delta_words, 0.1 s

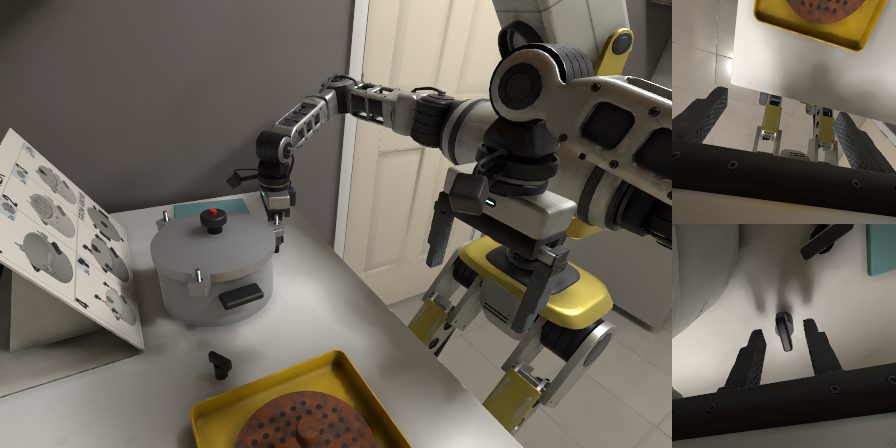R -109 455 746, 0 100 0, -31 0 95, 40. L 172 247 326, 0 100 0, -53 0 85, 110. Base. Camera 501, 4 49 87, 100 -7 0

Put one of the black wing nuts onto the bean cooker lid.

R down 4 L right 0 B500500500
